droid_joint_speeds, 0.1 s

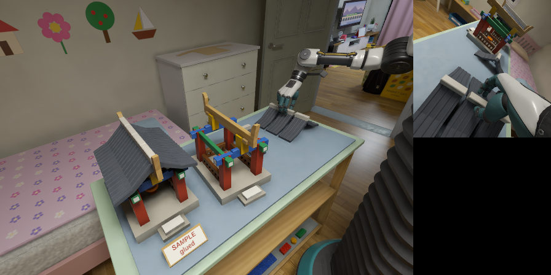R joints 12 41 74 75 -76 -70, 425 -433 97, -1 0 -100, 57 82 0, 30, tips 15 24 124, 23 70 126, 6 69 125, -10 40 66, -21 39 59. Torso joints 435. Base. Camera 460 519 545, 32 -77 -55, -94 -34 -7

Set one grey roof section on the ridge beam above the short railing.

[0.00, 0.00, 0.00, 0.00, 0.00, 0.00, 0.75, -0.002, 0.060, 0.000, 0.000, -0.061, 0.000, 0.000, -0.041, 0.000, 0.000, 0.000, 0.000, 0.000, 0.000, 0.000, 0.000, 0.000, 0.000, 0.00]
